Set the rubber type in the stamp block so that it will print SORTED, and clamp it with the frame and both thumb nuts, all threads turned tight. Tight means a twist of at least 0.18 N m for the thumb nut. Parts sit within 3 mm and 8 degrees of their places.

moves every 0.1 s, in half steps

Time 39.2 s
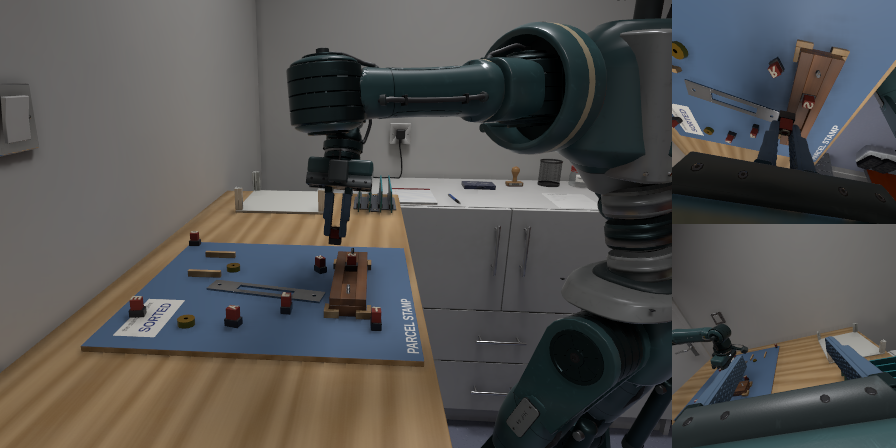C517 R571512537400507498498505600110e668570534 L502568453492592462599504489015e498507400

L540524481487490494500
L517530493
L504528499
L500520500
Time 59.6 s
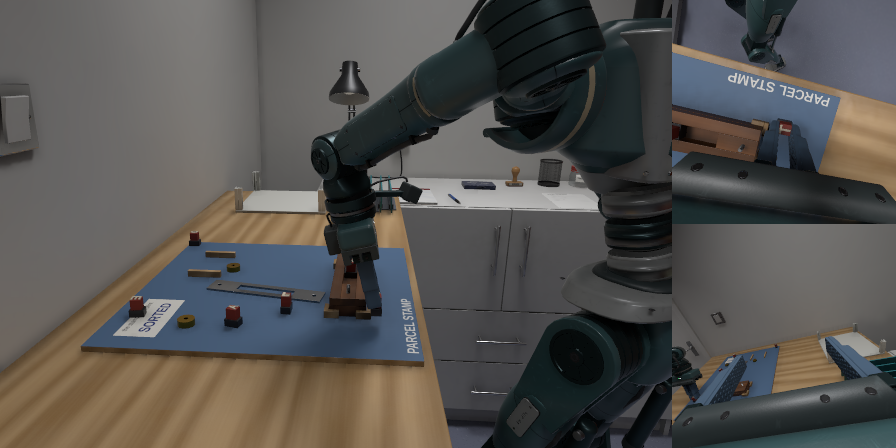C517 R571512537400507498498505600110e668570533 L516580414523597499496500400015e543493361

L497456510499488504500
L497470516498478508500e514500496
L495480522498470508500e508506496
L492486525497464510500e503504497
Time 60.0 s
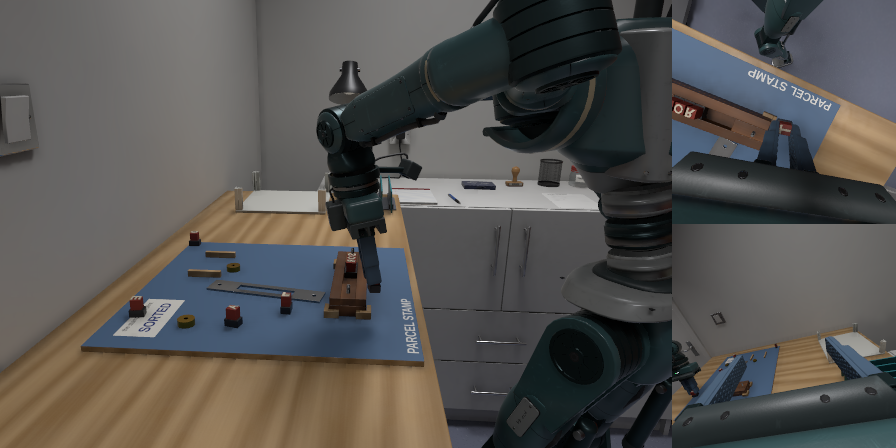C517 R571512537400507498498505600110e668570533 L515572417519598501512499401015e546492360

L492488525499464510500
L494488525499464510500
L494488525499462510500
L492488527501462511500
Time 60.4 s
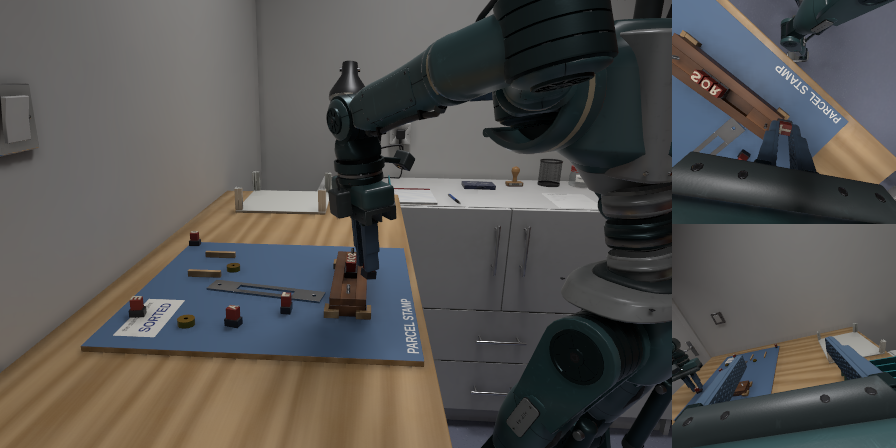C517 R571512537400507498498505600110e668570533 L513569423509599505543500410015e546492360

L492488527503464509500e497508501
L492488525503464509500e497510501
L494492525504462508500e496508501
L494494525505462504500e491508501
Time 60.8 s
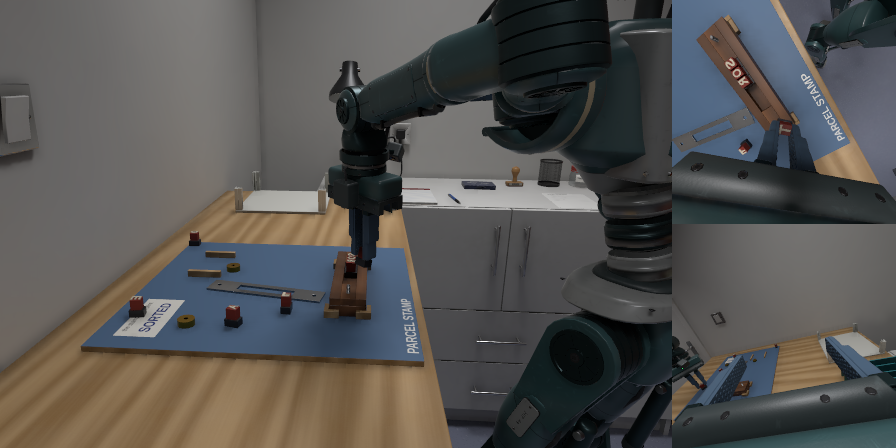C517 R571512537400507498498505600110e668570533 L512567429501600509567506426015e546493360

L492498525506462500500e486510504
L492504525508464496500e481510507
L492506527508462494500e479510508
L494504527508462494500e481510507
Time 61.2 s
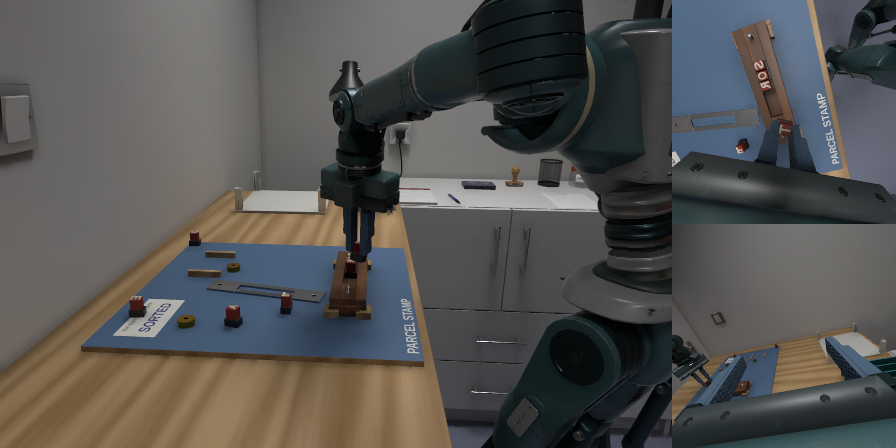C517 R571512537400507498498505600110e668570533 L510567434501599514583507445015e542495361

L494504525508462494500e483510507
L492506525506464494500e479510508
L492506527506464494500
L492506527508464494500
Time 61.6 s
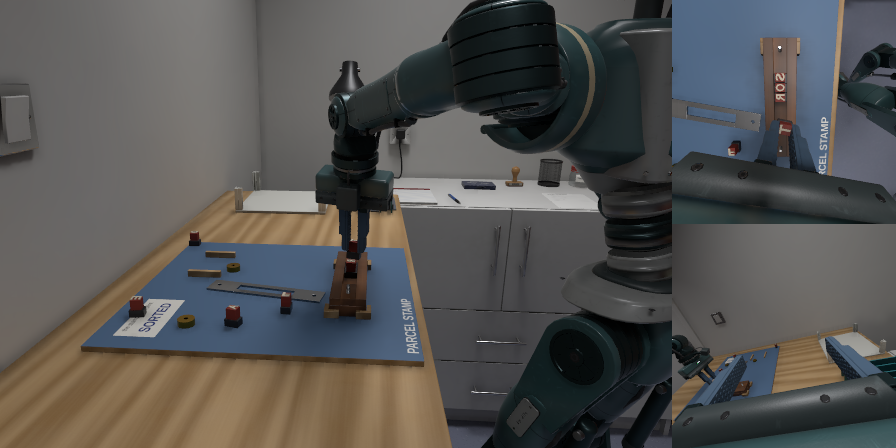C517 R571512537400507498498505600110e668570533 L509569441501598520597504474015e537497362

L493508523509466492500
L496512520506470494500
L496520511503482497500
L498528506501494498500
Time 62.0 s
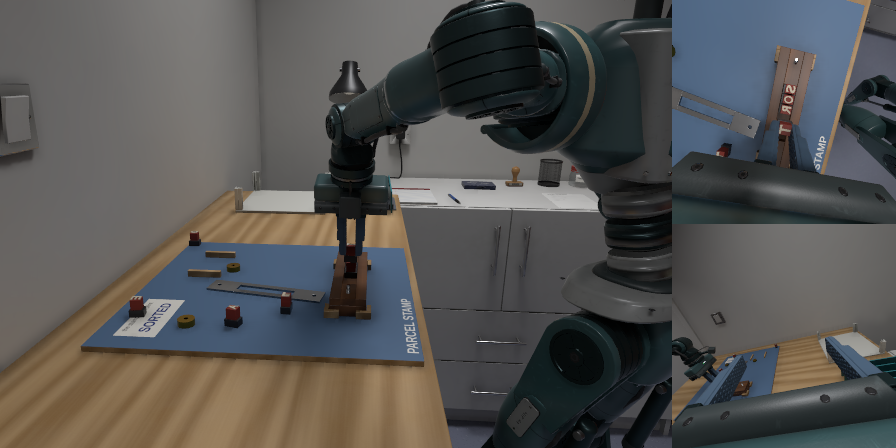C517 R571512537400507498498505600110e668570533 L508572444501597524600501492015e534498364

L499526502501498498500e491508503
L500520500
L500510500
hold
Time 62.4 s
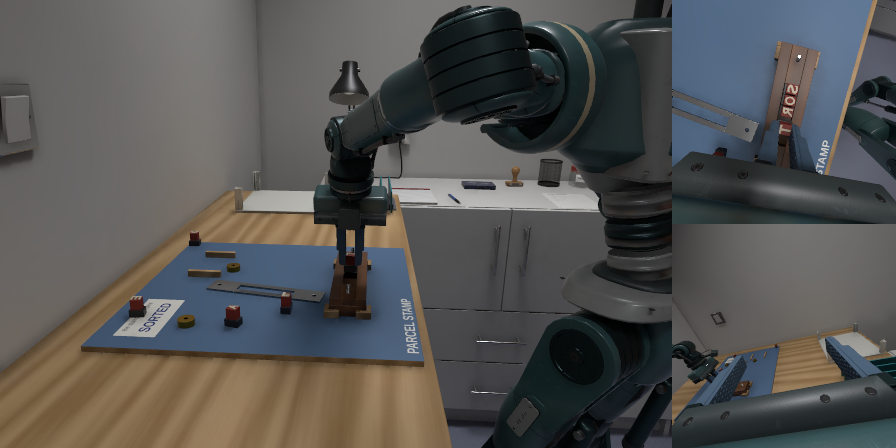C517 R571512537400507498498505600110e668570533 L508576445501597524600500493015e532499365

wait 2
L500502500
L501504503
L501506504
L501508503
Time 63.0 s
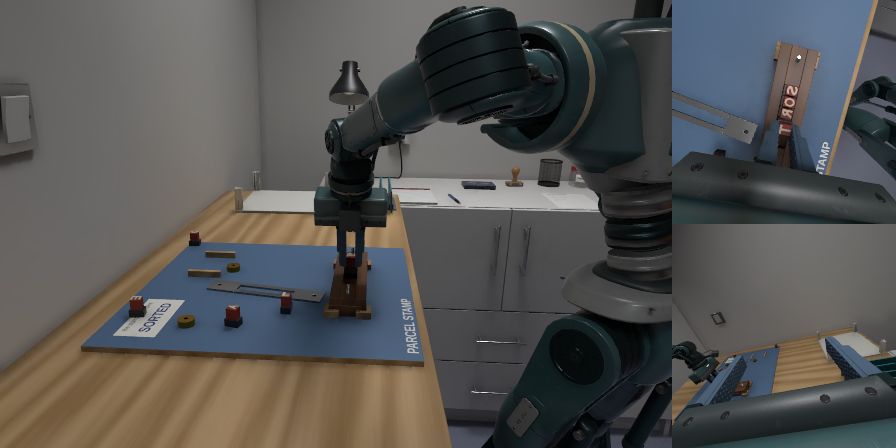C517 R571512537400507498498505600110e668570533 L508577445501597524600500493015e531499365

L500508500
L500508500
L500508500
L500510500
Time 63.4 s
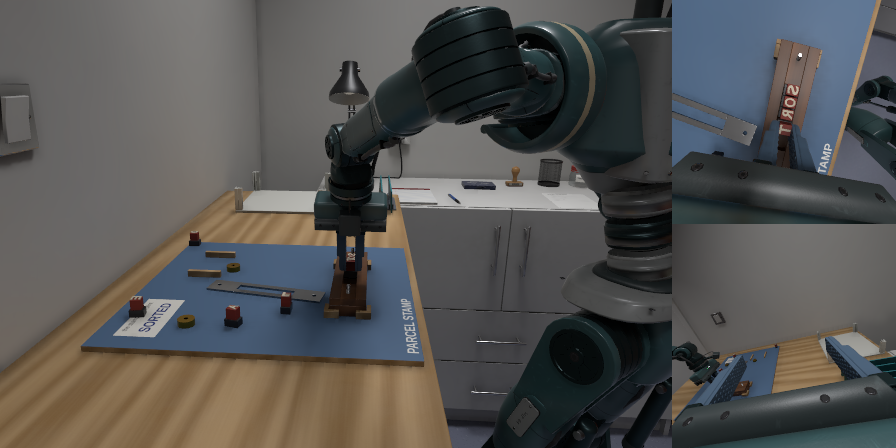C517 R571512537400507498498505600110e668570533 L508579445501597524600500493015e531499365

L500510500
L499510502
hold
L499504502500500500510
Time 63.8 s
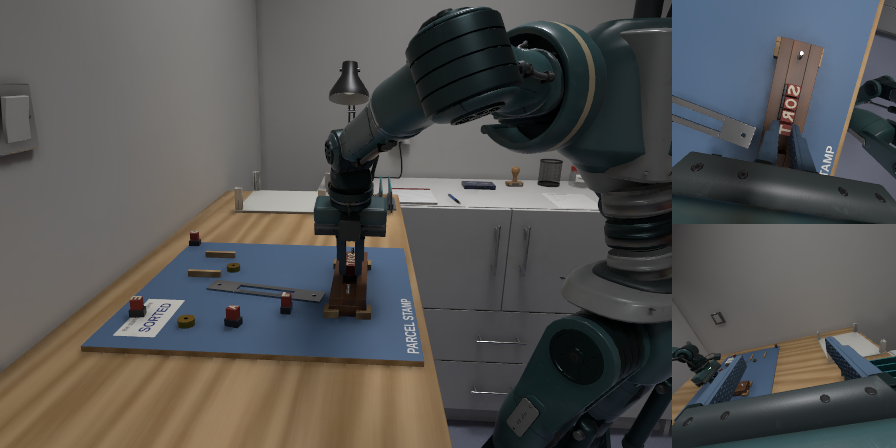C517 R571512537400507498498505600110e668570533 L508580445501597524600500493015e530499366

L499502502500500500509
hold
hold
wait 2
L500488500
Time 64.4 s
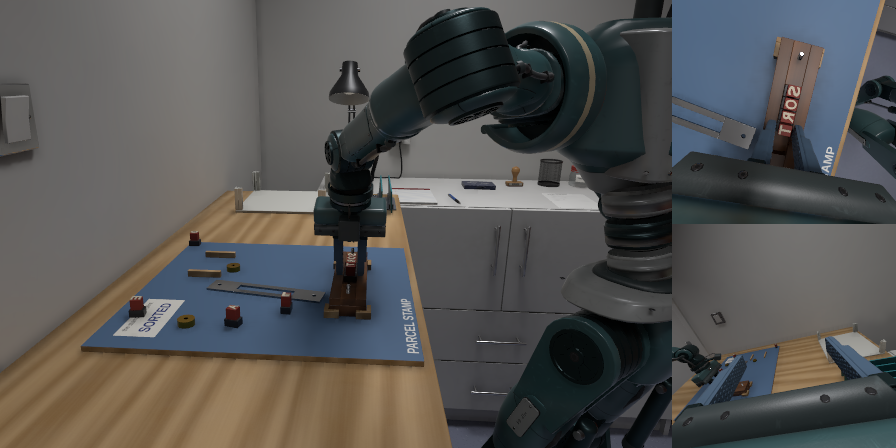C517 R571512537400507498498505600110e668570533 L508581446501597524600500493024e529499366

L500476500
L489466496499498504500
L474462490495496509503e512502495
L443468480490496518500e505502497
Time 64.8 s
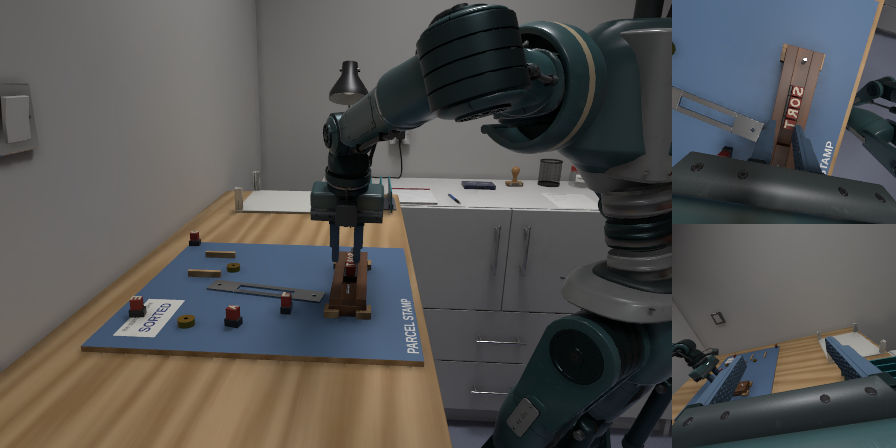C517 R571512537400507498498505600110e668570533 L505574445498597523600504494026e532499365

L418478474486494525500e489498507
L405484470483492528500e482500509
L401486467483490528500
L399484466484490531500
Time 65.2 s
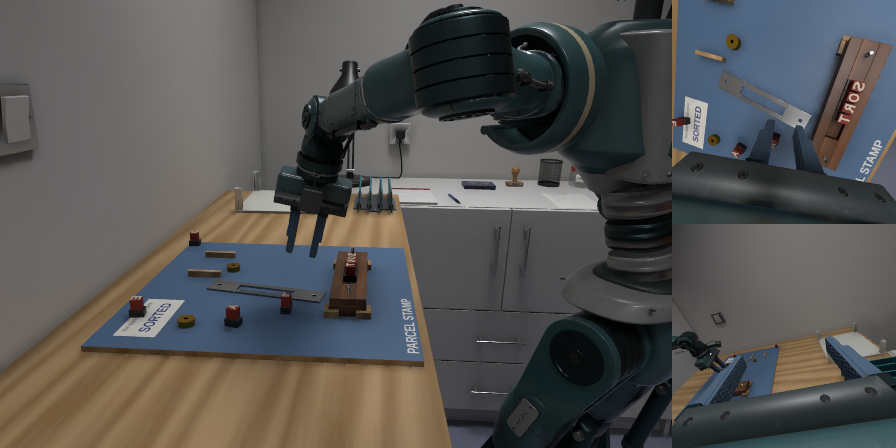C517 R571512537400507498498505600110e668570533 L485570438477597511597523498027e529498367

L401486467487492529503
L405494470497494518500e484506510
L408500471507496504500e491512503
L412508472519500491500e487516507
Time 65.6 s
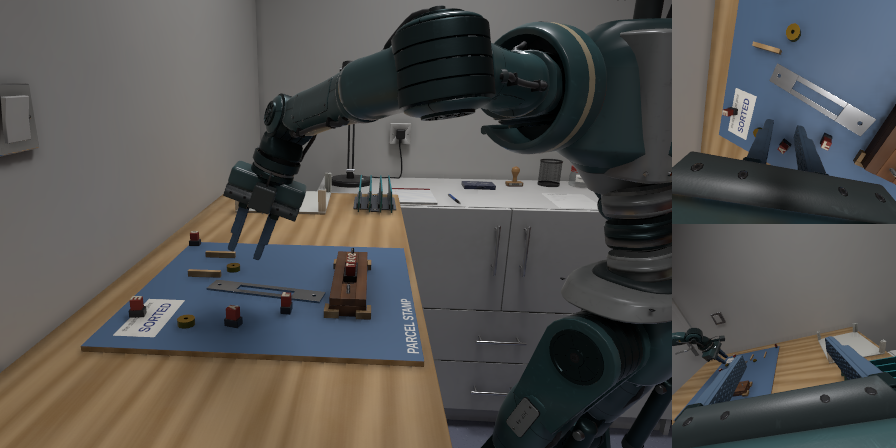C517 R571512537400507498498505600110e668570533 L463568432464593506593536502030e525499369

L414512473527502481500e482516511
L418514474530502478500e468520521
L416514474530502478500e459528529
L422514475527502479500
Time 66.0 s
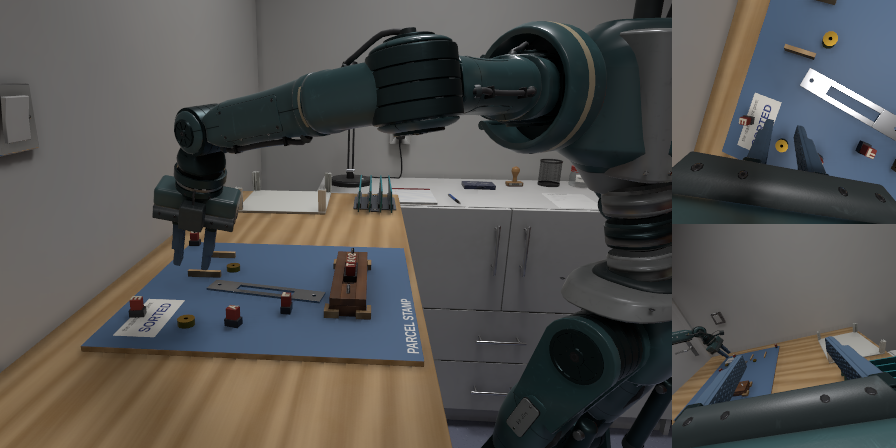C517 R571512537400507498498505600110e668570533 L445571426480595526598519507030e519504373

L426514477527502481500
L435516480522502484500
L447518481519500487500
L457520484516500490500
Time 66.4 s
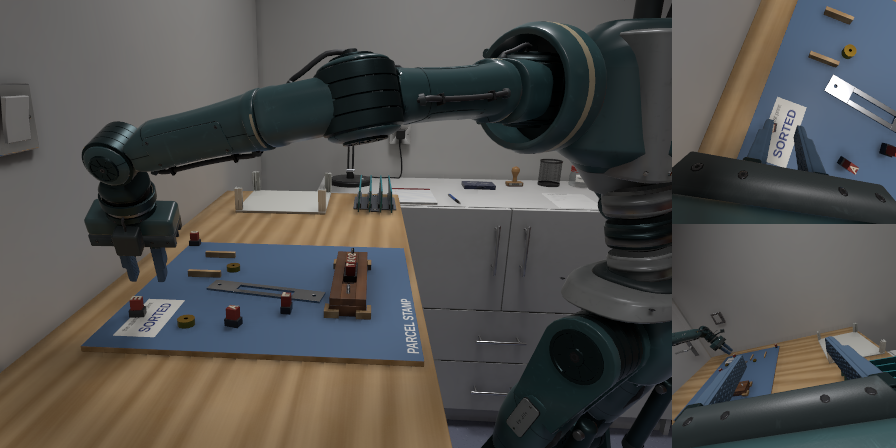C517 R571512537400507498498505600110e668570533 L431575422494591542600503507030e506507387

L469518490510500495500
L485516495
L495510496
L499504497
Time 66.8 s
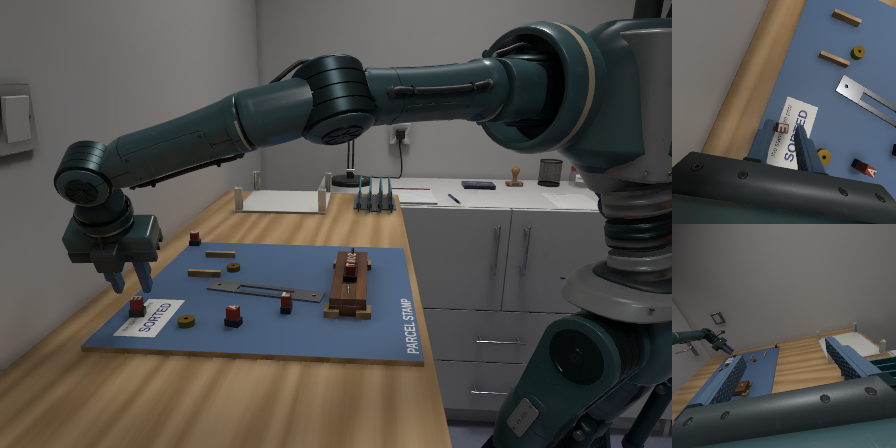C517 R571512537400507498498505600110e668570533 L427578420497589546600500507030e500508396

hold
hold
L500506500500498500500
L503514499
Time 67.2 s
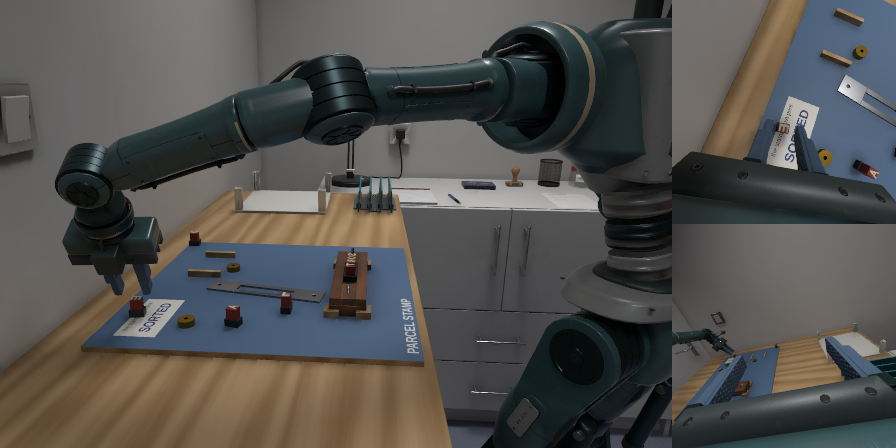C517 R571512537400507498498505600110e668570533 L427579420496589546600500508030e500508396

L503522499500498500500
L500528500
L500524500
L500514500
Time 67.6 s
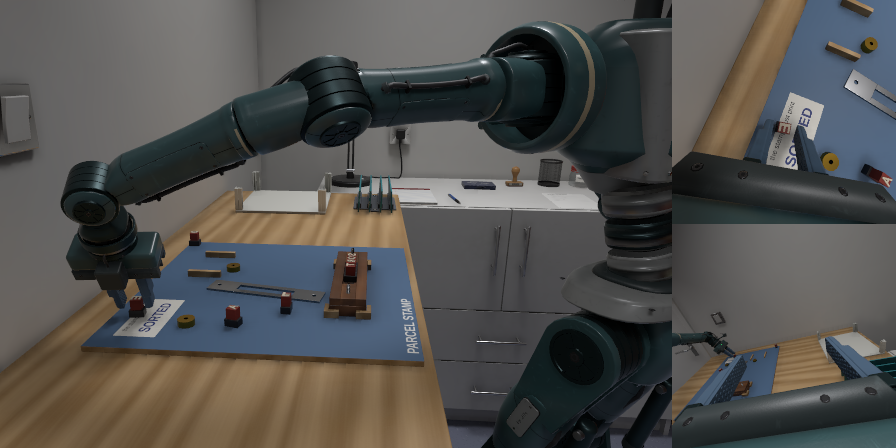C517 R571512537400507498498505600110e668570533 L427585420496589546600500508030e499508398

hold
hold
L500500500500498500481
hold
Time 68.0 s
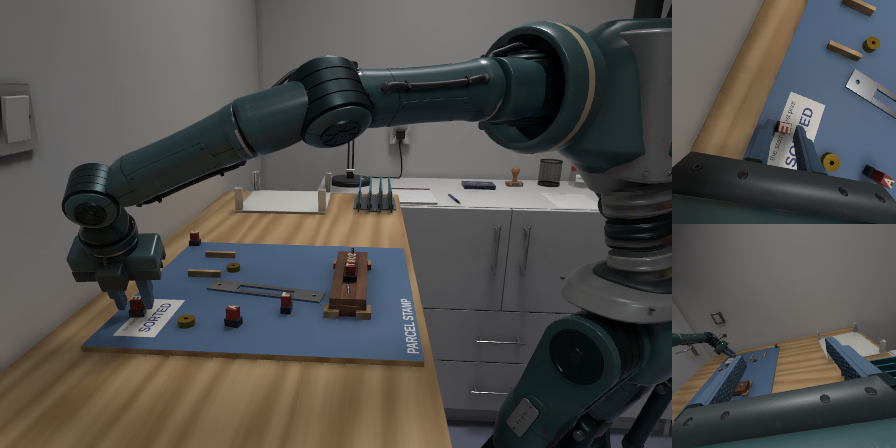C517 R571512537400507498498505600110e668570533 L427585420496589546600500509024e499508398

hold
hold
hold
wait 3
L500490500
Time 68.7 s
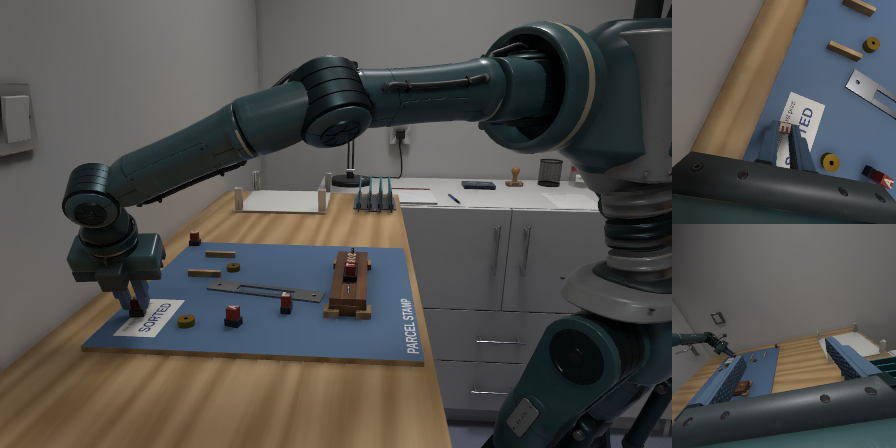C517 R571512537400507498498505600110e668570533 L427585420496589546600500509015e499508398

L500476500
L502460501
L506450500497502501500
L526456504492502504500
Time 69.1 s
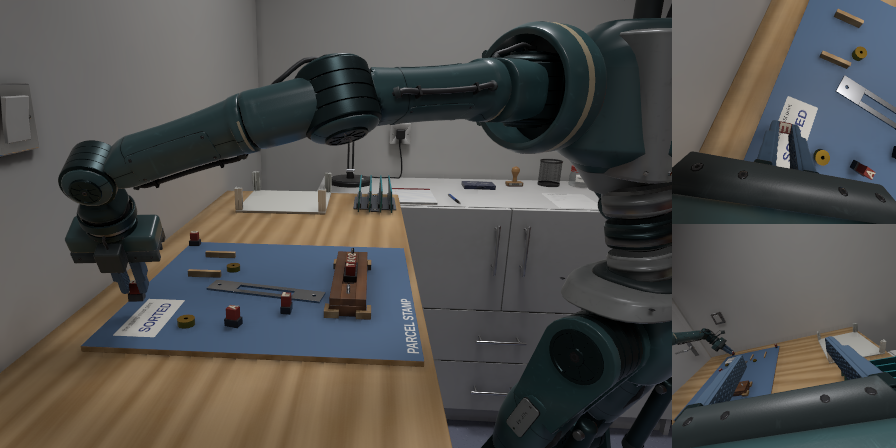C517 R571512537400507498498505600110e668570533 L428577420495589545600501509015e502507392

L545464510487500507500
L560466515484500512500
L570474518481500515500
L579478521478500516500
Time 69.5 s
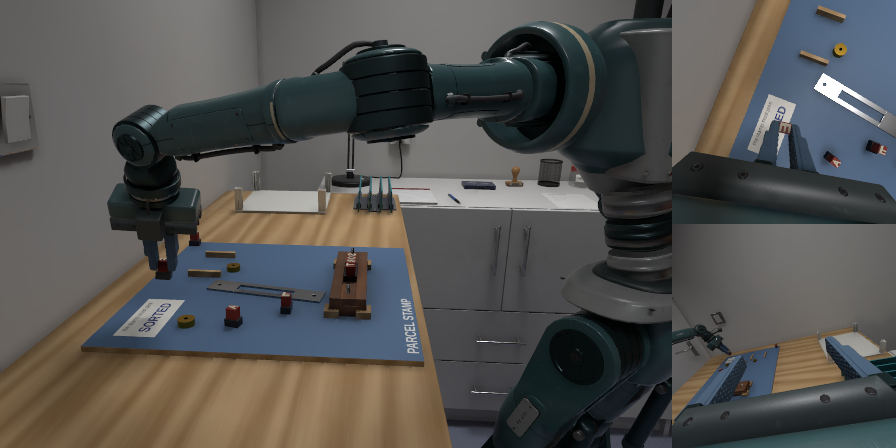C517 R571512537400507498498505600110e668570533 L440570423487593534599511509015e516505376

L588478526478500516500
L596476528476502518500e556472461
L599478527476502516500e546476473
L599484527482502509500e540476479
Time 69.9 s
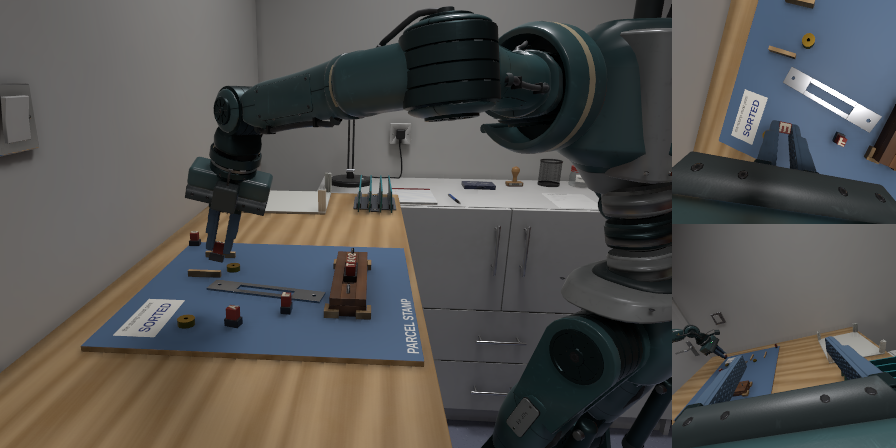C517 R571512537400507498498505600110e668570533 L460564428473595518596527505015e528498367

L600496527497506497500e540486479
L600506527511510487500e545496476
L599514527521510479500e550506476
L599516527526512477500e551512478
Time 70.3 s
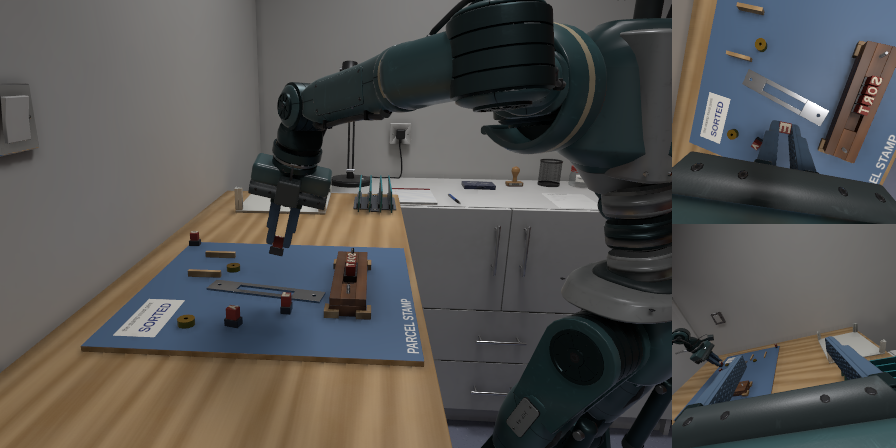C517 R571512537400507498498505600110e668570533 L482564434480595524598521501015e538497362

L600516529526512477500e550514480
L599518527526512477500e547516485
L585520523523510480500e545516485
L564522518519508485500
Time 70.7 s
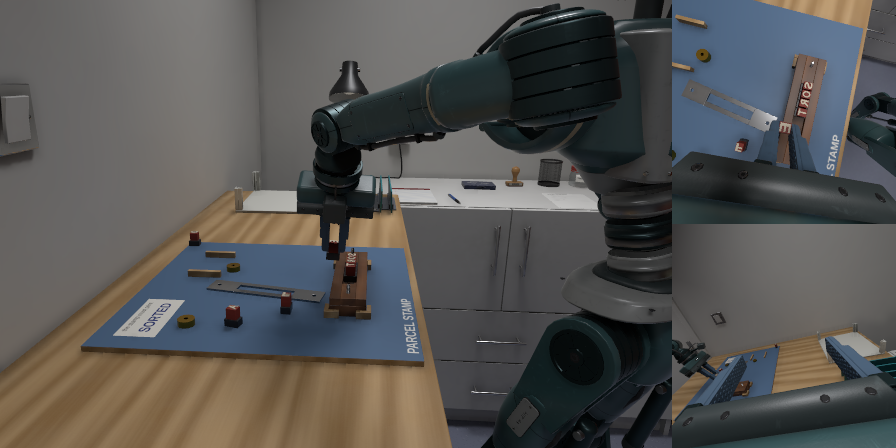C517 R571512537400507498498505600110e668570533 L503568439498590543600505495015e549500358

L537528509511504491500
L513532504504502495500
L502526501
L498516499
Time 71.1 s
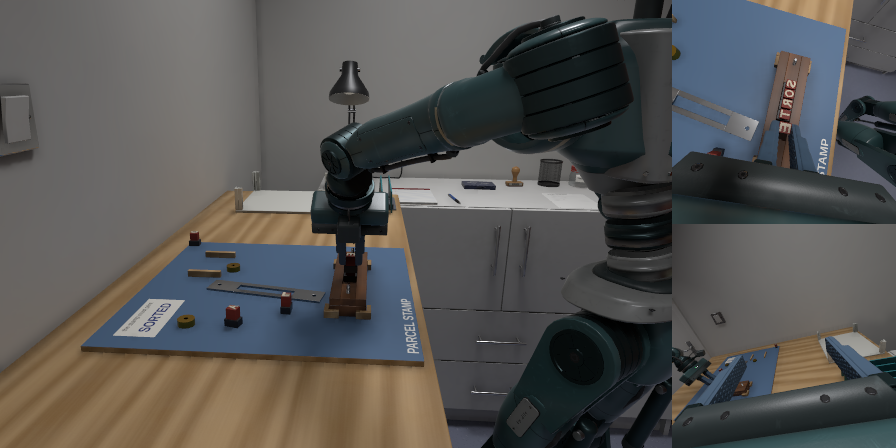C517 R571512537400507498498505600110e668570533 L508574441503588547600500493015e549501358

L498506499
L500502500
hold
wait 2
L501502503
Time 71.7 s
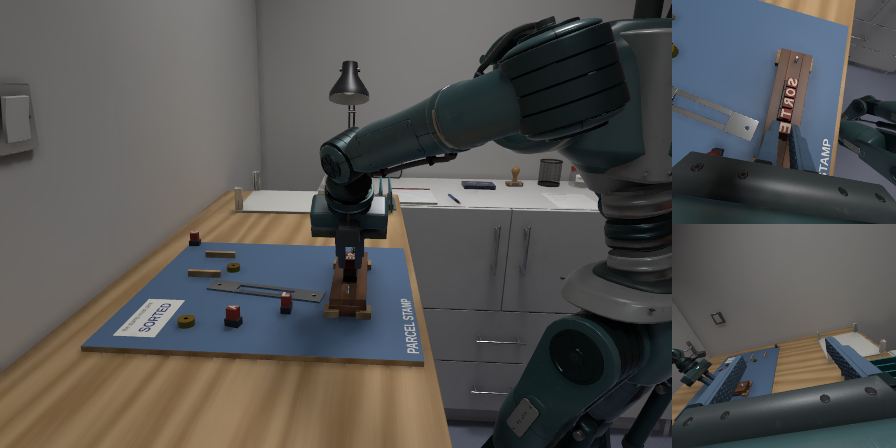C517 R571512537400507498498505600110e668570533 L508575441503588547600500493015e549501358

L501504504
L501508503
L500508500500498500500
L498508499
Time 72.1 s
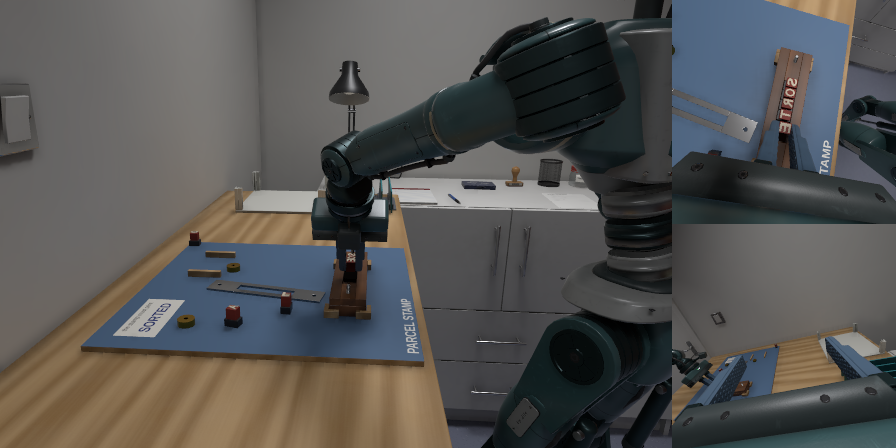C517 R571512537400507498498505600110e668570533 L508577441503588547600500493015e548502358

L500508500
L500508500
L499510502
L499510502
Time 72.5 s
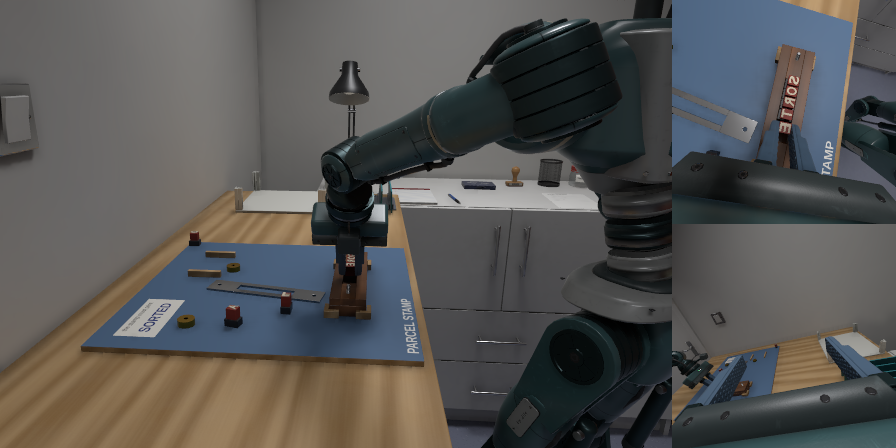C517 R571512537400507498498505600110e668570533 L508579441503588547600500494015e547502358

L499508502e498506499
L501506503e501506498
L501504503500500500510e501504498
L499500502500500500509
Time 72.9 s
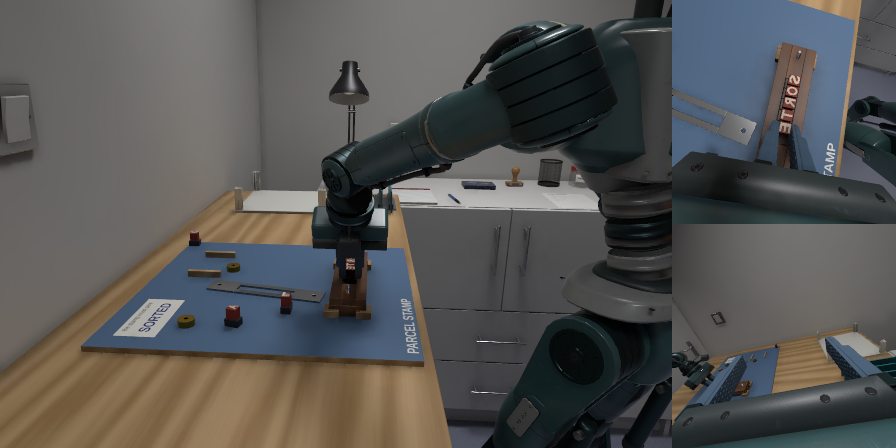C517 R571512537400507498498505600110e668570533 L508580442503588547600500494015e546503359

L499500502
hold
hold
hold
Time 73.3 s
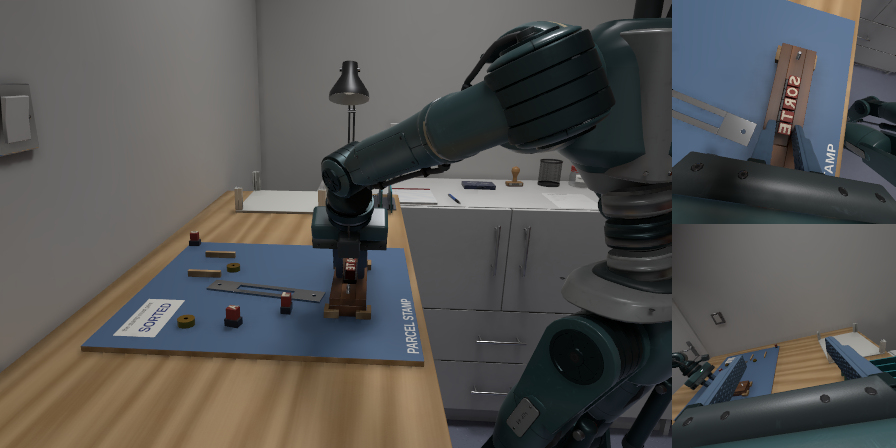C517 R571512537400507498498505600110e668570533 L508580442503588547600500494024e546503359

L500490500
L500478500
L494466505499500502500
L484460512496500505500
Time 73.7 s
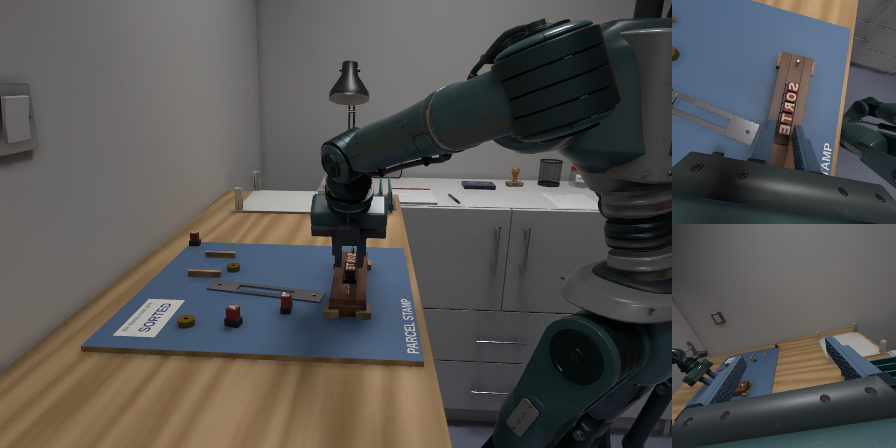C517 R571512537400507498498505600110e668570533 L507574443502588547600502494024e547502358

L459468529490496512500e455498515
L435480547484494518503e417500531
L421486559483494522500e398504545
L416488560482494524500e396502558
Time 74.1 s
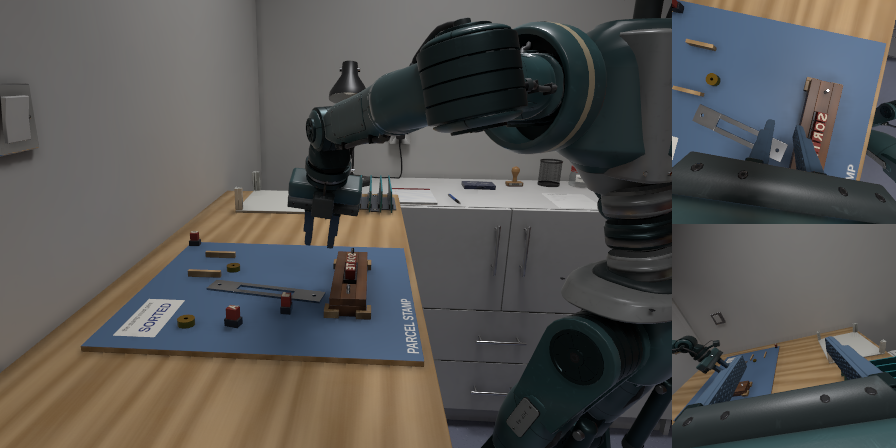C517 R571512537400507498498505600110e668570533 L492570453487592536599515497027e531502365

L416488560480492525500e401508561
L416488560480492525500e406512573
L416488562482492524500e415512578
L416490562485494522503e427512580
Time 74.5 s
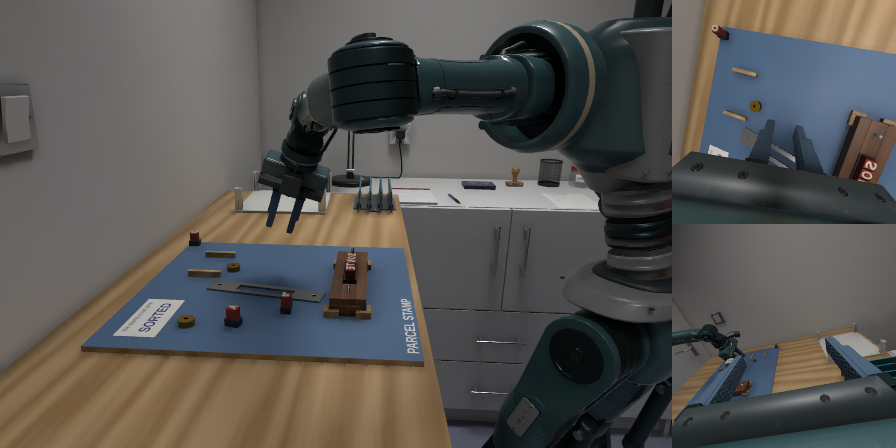C517 R571512537400507498498505600110e668570533 L473567467468592521594533499028e511504381

L416496560
L416502560503500497500
L416510560513502485500
L416514562519504481500
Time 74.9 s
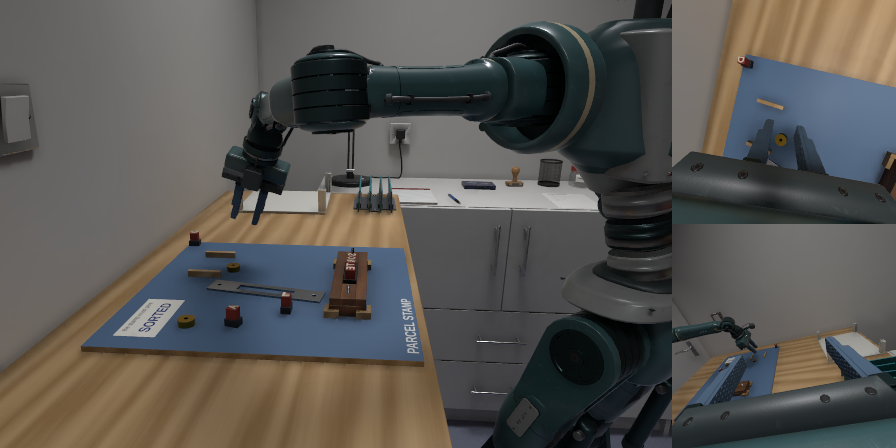C517 R571512537400507498498505600110e668570533 L455568481472593524596529499030e500506397

L414516561522506477500
L414516559522506477500
L424514554521504479500
L430512549519504481500
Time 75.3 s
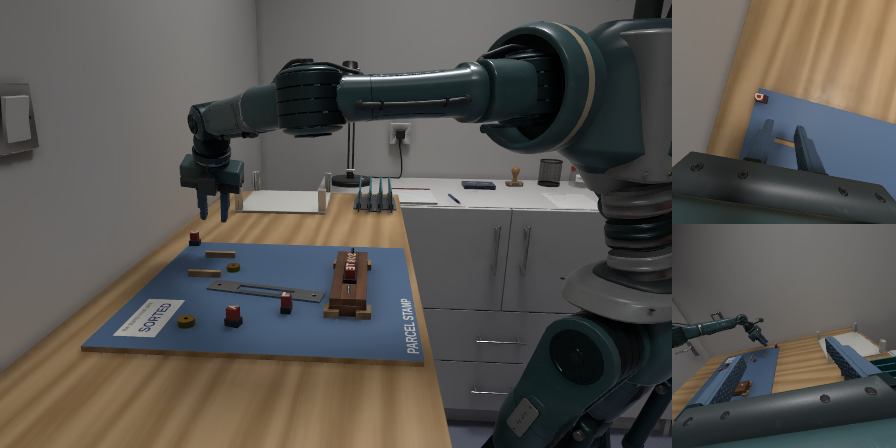C517 R571512537400507498498505600110e668570533 L438572494489592538599512499030e493509414

L439512542516504484500
L452516533512504489500
L458516527511502491500
L469518520509500492500
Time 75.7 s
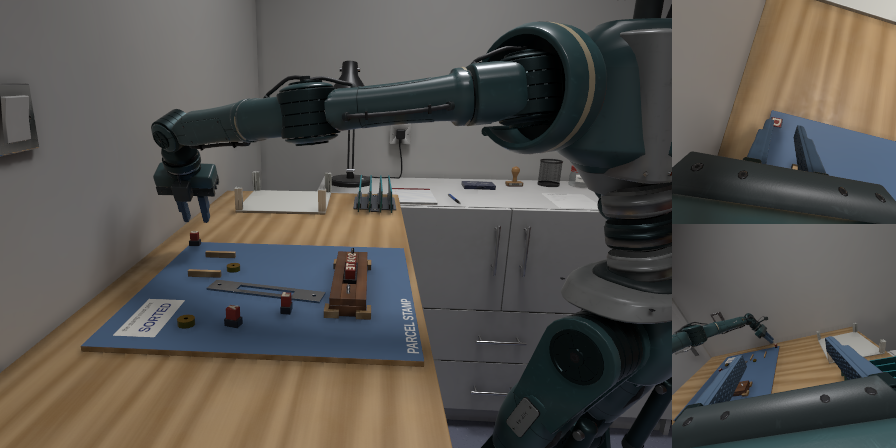C517 R571512537400507498498505600110e668570533 L428575501500589546600502497030e491514435

L482520511505500497500
L491516503502500501500
L496508499
hold
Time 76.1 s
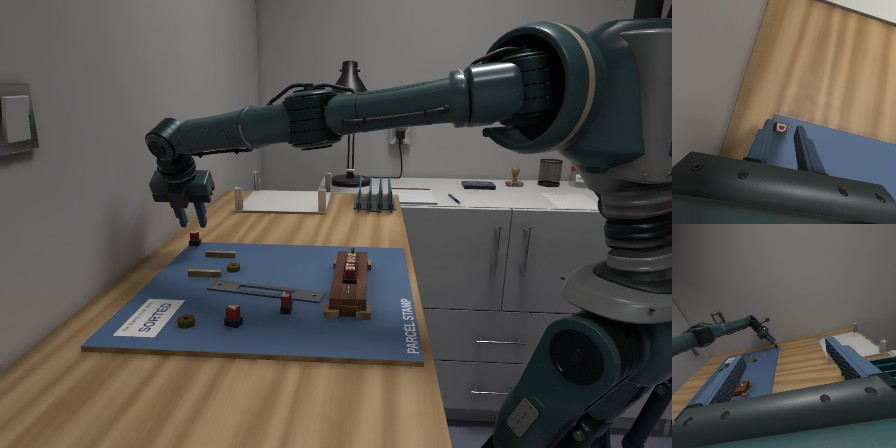C517 R571512537400507498498505600110e668570533 L426577502501588547600501497030e492517444

hold
hold
L498504499
L498510499500498500500
L498516499
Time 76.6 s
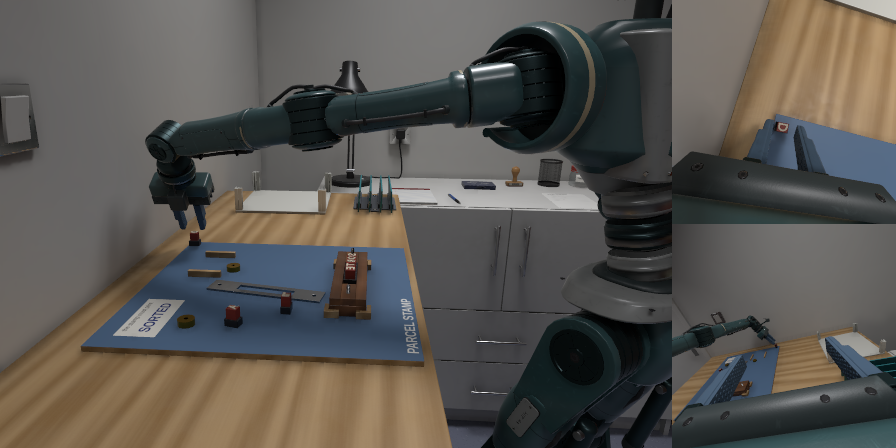C517 R571512537400507498498505600110e668570533 L426579502500588547600501498030e493517444

L498522499500498500500
L499524502
L500522500
L500514500
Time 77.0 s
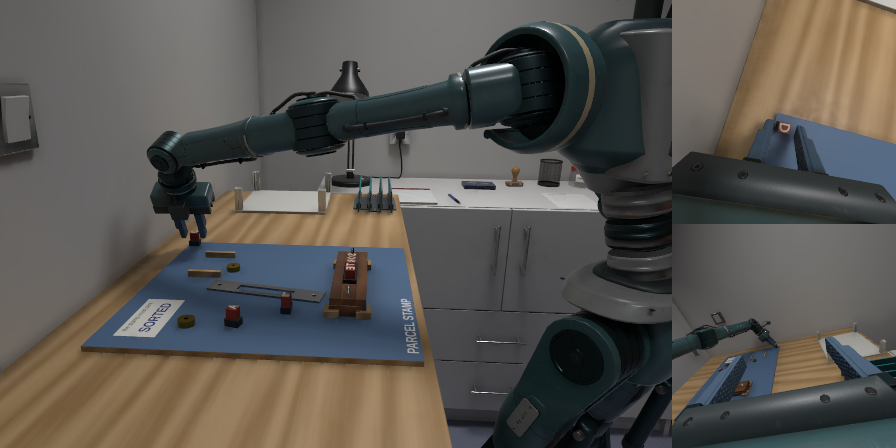C517 R571512537400507498498505600110e668570533 L426583502500588547600501498030e494520447

L498508499
hold
hold
hold
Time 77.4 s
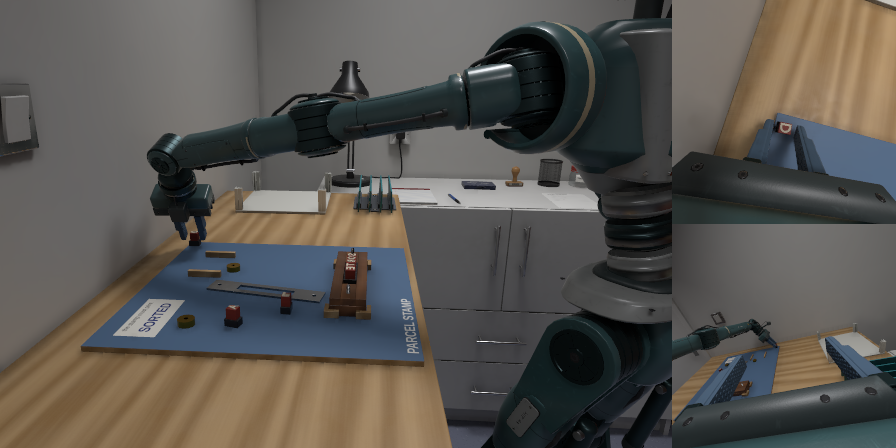C517 R571512537400507498498505600110e668570533 L425584502500588547600501498030e494521449

L501500498500500500481
hold
L500500500
hold
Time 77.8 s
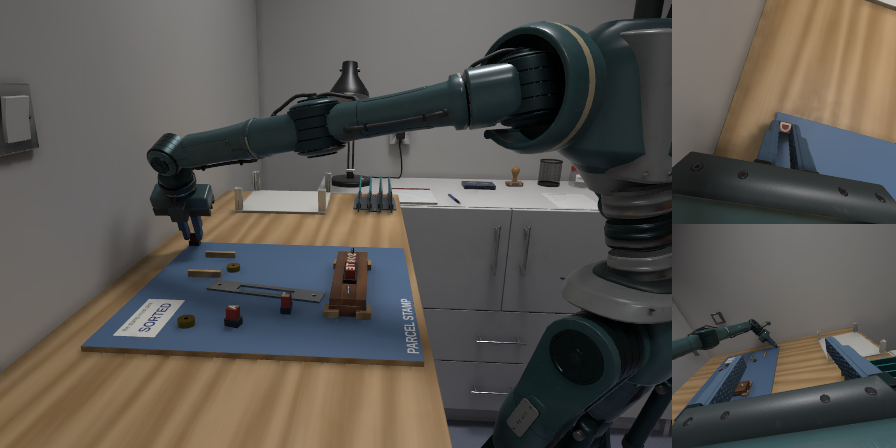C517 R571512537400507498498505600110e668570533 L426584502500588547600501498015e494521449

hold
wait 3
L500488500
L500476500
L501462498
